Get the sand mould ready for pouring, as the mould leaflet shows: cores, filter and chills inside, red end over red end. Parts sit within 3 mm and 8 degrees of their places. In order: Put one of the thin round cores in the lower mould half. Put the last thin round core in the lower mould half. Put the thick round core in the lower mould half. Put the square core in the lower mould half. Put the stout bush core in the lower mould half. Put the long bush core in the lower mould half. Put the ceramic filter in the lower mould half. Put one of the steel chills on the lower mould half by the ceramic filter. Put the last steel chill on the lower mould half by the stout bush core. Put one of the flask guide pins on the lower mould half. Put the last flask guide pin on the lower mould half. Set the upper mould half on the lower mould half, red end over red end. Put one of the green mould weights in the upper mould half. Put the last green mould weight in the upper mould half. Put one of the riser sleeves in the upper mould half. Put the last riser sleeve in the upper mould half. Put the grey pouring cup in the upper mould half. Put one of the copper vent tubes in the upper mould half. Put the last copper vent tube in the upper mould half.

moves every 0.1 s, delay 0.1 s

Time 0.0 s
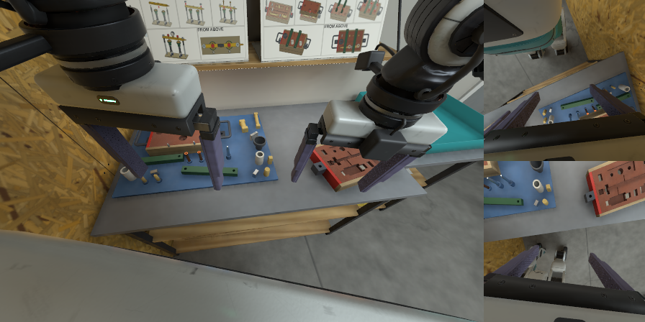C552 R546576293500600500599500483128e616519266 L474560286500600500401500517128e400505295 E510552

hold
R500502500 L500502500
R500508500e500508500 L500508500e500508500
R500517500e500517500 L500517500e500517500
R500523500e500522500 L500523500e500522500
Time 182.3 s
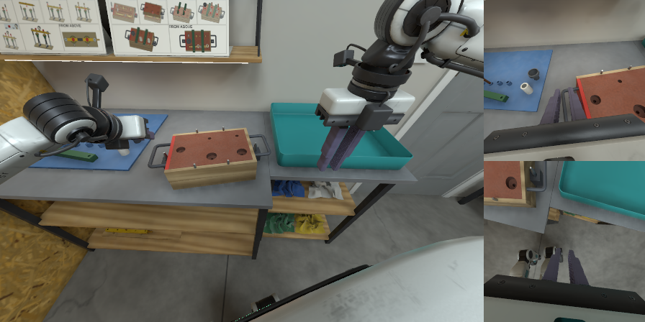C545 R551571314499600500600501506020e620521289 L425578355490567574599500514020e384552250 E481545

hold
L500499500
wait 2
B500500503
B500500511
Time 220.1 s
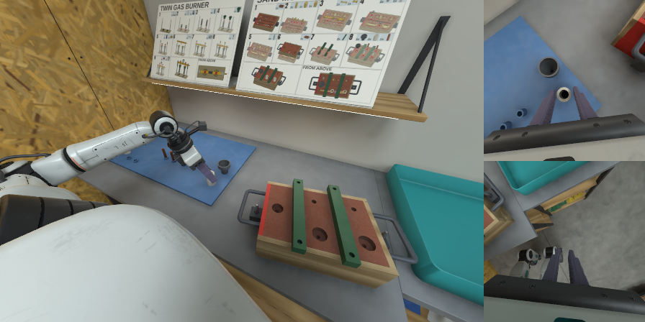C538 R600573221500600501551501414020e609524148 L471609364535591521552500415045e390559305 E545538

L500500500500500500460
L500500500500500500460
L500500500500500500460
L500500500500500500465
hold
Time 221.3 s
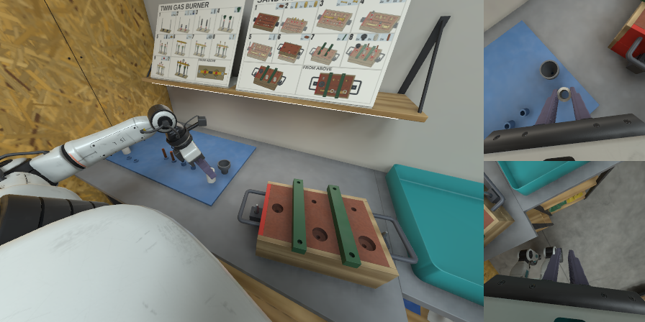C538 R600573221500600501551501414020e609524148 L473604364535591520551500414030e390559305 E545538

L528468476500508500500e511489519
L534473472500510500500
L537479470500511500500
L538482468499511500500
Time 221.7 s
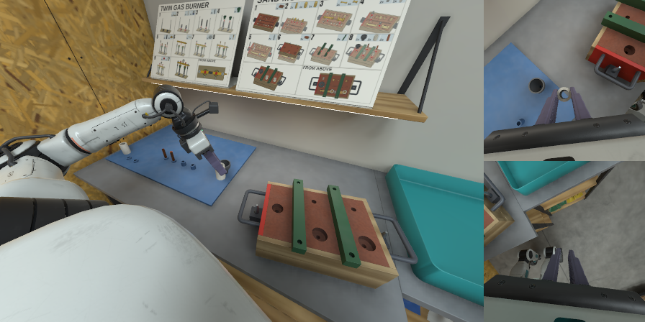C538 R600573221500600501551501414020e609524148 L485591353537591517540501408030e394553313 E545538

L539484467499512499500
L539486467499512499500
L539487467500512499500
L540486468500512499500
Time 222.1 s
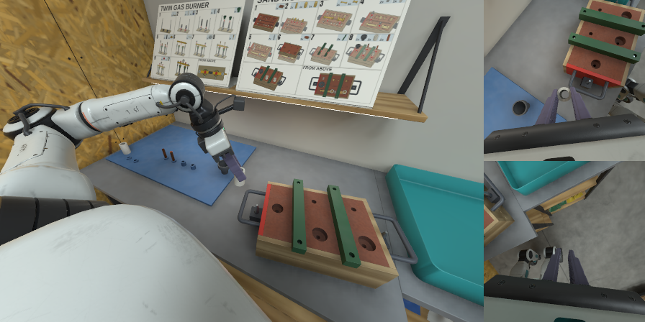C538 R600573221500600500551500414020e609524148 L502584339539592509523500403030e402540323 E545538

L540486467499512499500e531461518
L539486467499512499500e535461515
L539486468500511499500e538465513
L540487467500511499500e541468511
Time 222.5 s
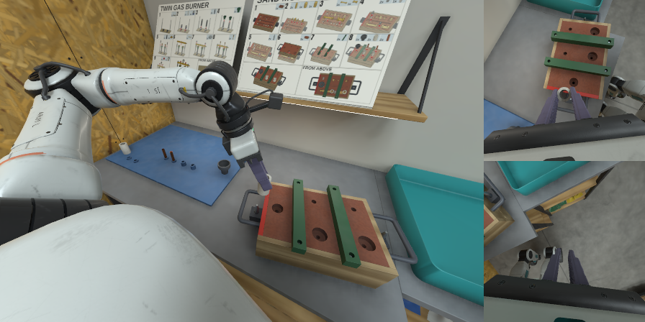C538 R600573221500600500551500414020e609524148 L519578324540592502506500400030e416523332 E545538

L540489467499512499500e543470507
L540491467499512499500e545473504
L540496468500512499500
L539504469500512499500
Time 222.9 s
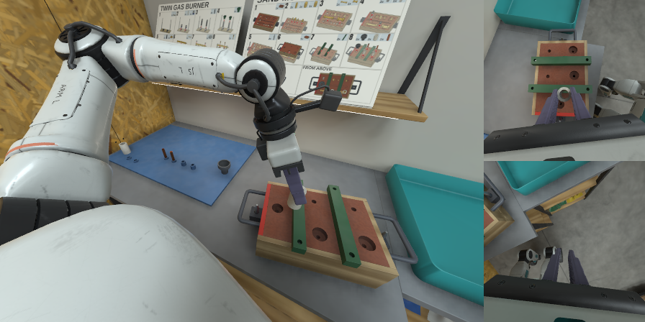C538 R600573221500600500551500414020e609524148 L537574309539592495488500401030e436509335 E545538

L533516474499510498500
L524526481499507498500
L513526490
L505520497500501499500e509503501
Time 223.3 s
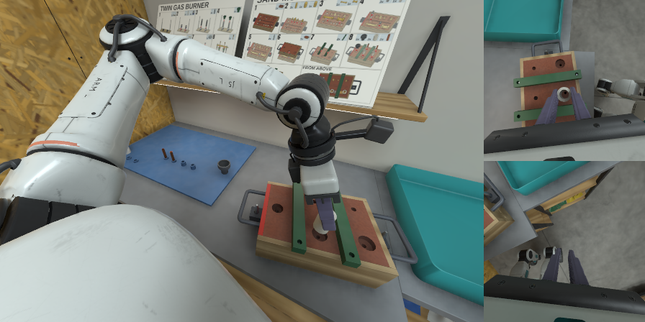C538 R600573221500600501551500414020e609524148 L549582299539592490475500403030e454507336 E545538

L501511500
hold
L500501501
hold
hold
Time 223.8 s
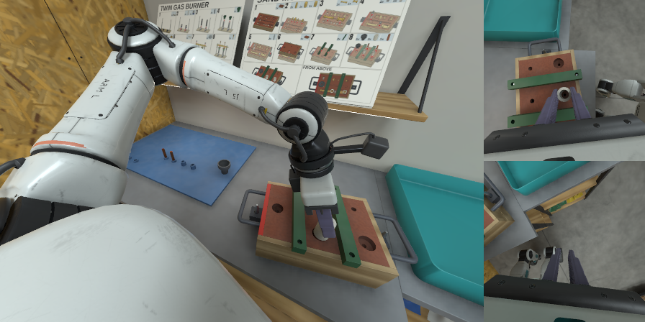C538 R600573221500600501551501414020e609524148 L549586299539591490475500403030e457507337 E545538

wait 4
L500500501
hold
hold
hold
L500500501
L501501502
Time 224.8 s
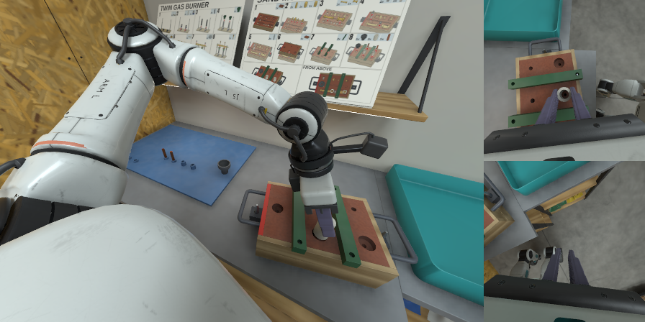C538 R600573221500600501551501414020e609524148 L550586299539591490475500403030e456508337 E545538

L501502502
L500503501
L500504500
L500505499
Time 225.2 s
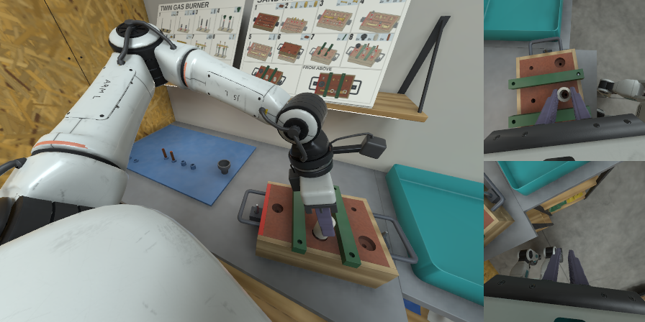C538 R600573221500600501551501414020e609524148 L550587300539591490475500403030e457508337 E545538

L500505499
L500505500
L500505500
L500505500
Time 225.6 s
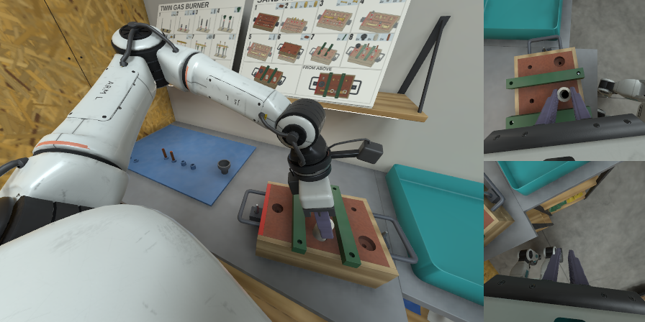C538 R600573221500600501551501414020e609524148 L550589300539591490475500403030e457509337 E545538

L500505500
L500504500
L500503500
hold
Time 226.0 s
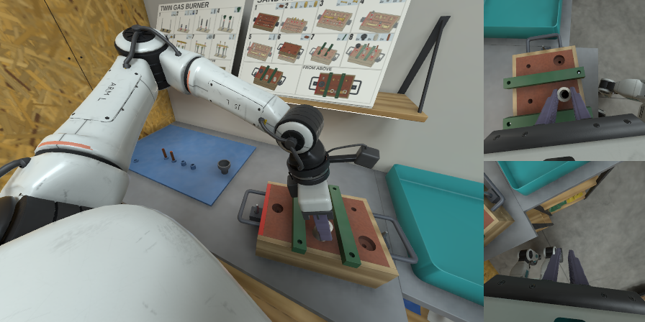C538 R600573221500600501551501414020e609524148 L550591299539591490475500403030e458510338 E545538

hold
L500501500500500500511
hold
hold
hold
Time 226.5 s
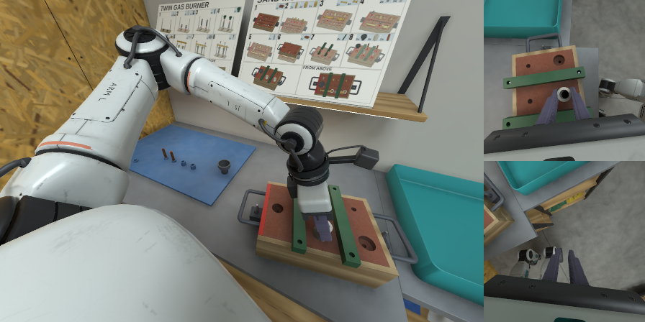C538 R600573221500600501551501414020e609524148 L550592299539591490475500403038e458510338 E545538

L500499500
L500491500
L501482501
L500470502
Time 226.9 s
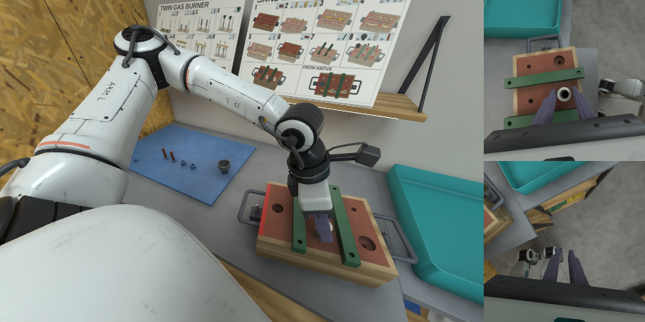C538 R600573221500600501551501414020e609524148 L550589300539591490475500403041e457509337 E545538

L497461503500499500500
L489455507500495499500e477486493
L480456513500492499503e467488492
L469465520500488499500
